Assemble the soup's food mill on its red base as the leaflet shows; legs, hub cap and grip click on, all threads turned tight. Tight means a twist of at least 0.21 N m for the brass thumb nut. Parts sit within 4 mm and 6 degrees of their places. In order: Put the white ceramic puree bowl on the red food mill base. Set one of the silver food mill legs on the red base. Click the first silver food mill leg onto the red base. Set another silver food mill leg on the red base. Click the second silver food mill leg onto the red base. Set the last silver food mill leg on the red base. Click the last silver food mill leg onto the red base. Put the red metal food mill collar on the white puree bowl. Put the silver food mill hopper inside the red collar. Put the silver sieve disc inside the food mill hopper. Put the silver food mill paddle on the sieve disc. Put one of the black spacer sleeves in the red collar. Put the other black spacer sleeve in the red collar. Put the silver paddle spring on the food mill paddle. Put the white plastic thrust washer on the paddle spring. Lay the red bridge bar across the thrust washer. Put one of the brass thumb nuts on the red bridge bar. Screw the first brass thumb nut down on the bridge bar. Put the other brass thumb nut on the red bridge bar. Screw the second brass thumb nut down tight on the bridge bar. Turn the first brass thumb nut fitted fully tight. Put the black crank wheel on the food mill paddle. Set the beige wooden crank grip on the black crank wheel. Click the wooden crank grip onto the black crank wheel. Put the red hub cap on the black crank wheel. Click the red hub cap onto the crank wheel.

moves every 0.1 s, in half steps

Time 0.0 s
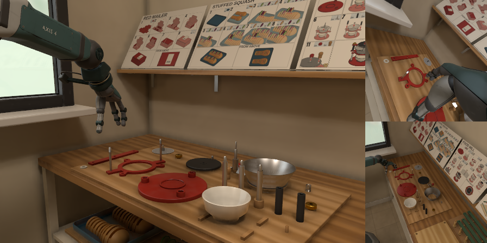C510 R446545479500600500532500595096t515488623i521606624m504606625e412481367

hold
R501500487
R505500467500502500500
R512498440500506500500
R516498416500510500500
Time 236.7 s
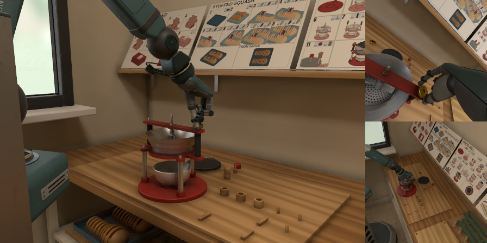C510 R510539456500600500583500555002t499535625i530560625m506544571e430434397

Rt508505500i495494498
Rt508504500
Rt509504499i495495498
Rt510504499i494495498
Rt511505499i493495498
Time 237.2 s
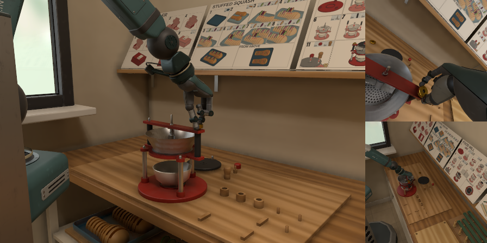C510 R510539456500600500583500555005t502533624i526561626m506544571e430434397

Rt512506498i494495497
Rt512507498i494494497
Rt512508498i495493498
Ri496492498
Rt506507498i498494498
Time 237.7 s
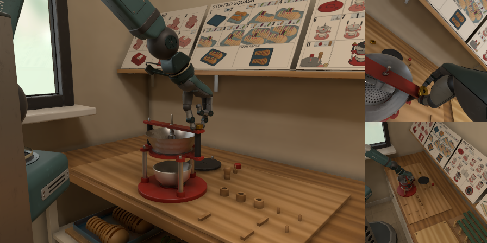C510 R510539456500600500583500555011t511529625i517565626m506544571e430434397

Rt504501499i499500499
Rt503496500i499505500
Rt503496500i499505500
hold
hold
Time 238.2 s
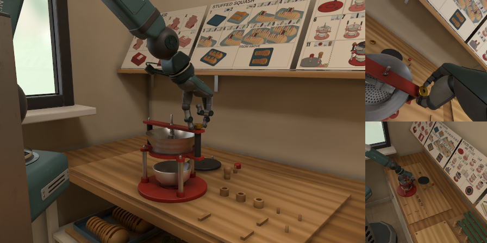C510 R510539456500600500583500555018t514524624i515570625m506544571e430434397

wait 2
Rm500500501
Rt500499500m500500502
hold
Rt500496500i500503500m500500502
Rt501496500
hold
Rm500499501
R500496500
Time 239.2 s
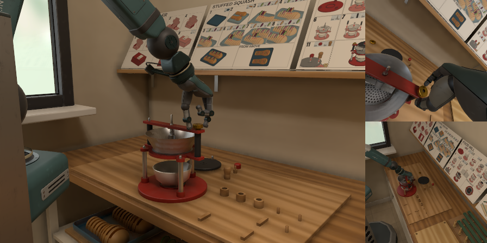C510 R510539456500600500583500555024t515520624i515573625m506544574e430434397

R499482502
R498470510500498500500
R496472531501494498500
R491484557500488500500
R487496588500482500500
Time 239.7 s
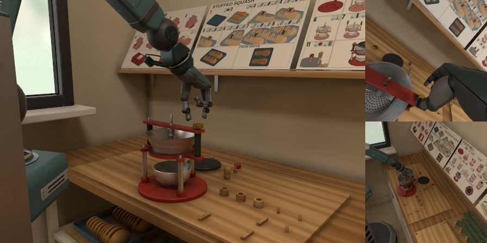C510 R509534462500600500580500559023t515520624i515574625m506543574e429434398

R484506606500480500500
R481516613500478500500
R479526617500480500500
R480536615502482501500
R481546613503482499500
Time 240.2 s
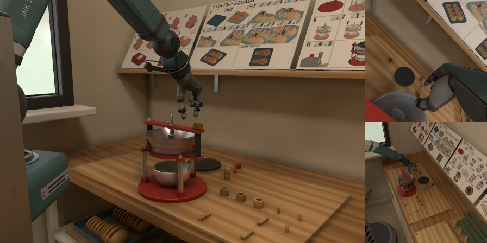C510 R505539491500600500568501574023t515520624i515574625m506543574e438439413

R480554609503484499500
R480558604503486499500
R481560603503486499500
R482562605501486498500
R483562603500488500500
